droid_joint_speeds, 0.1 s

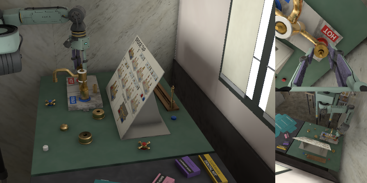R joints -107 96 82 120 -100 -94 -52, 511 299 859, 0 0 -100, -62 79 0, 39. Torso joints 613. Base. Camera 427 -1116 1456, 22 86 -46, 97 -24 2

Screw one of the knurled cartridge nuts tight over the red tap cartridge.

[0.02, 0.00, -0.05, -0.08, -0.10, -0.06, 2.07, 0.74, -0.025, 0.000, 0.000, 0.00]
